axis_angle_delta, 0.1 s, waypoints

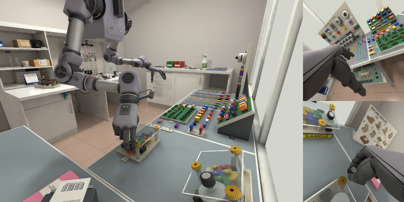R 346 -490 105, 2 -1 -100, 18 -98 1, 22, tips 14 28 124, 22 65 126, 5 66 125, -12 43 56, -28 40 51. L 289 320 189, 24 0 -97, -97 0 -24, 96, tips 15 12 123, 26 -105 124, 5 -106 125, -16 -106 122, -40 -102 103. Base. Camera 503 -867 391, -22 92 -31, 97 22 -1

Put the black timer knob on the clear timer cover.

right position: -2.5 5.5 0.6; rotation: 0.26 0.89 -0.37 1.4; gripper: 0.7; thumb: 0.4 2.7 -1.0; index: -0.1 -1.6 -0.5; middle: 0.0 -1.2 -0.5; ring: 0.0 0.0 0.0; little: 0.0 -0.1 0.0
left position: 0.0 0.0 0.0
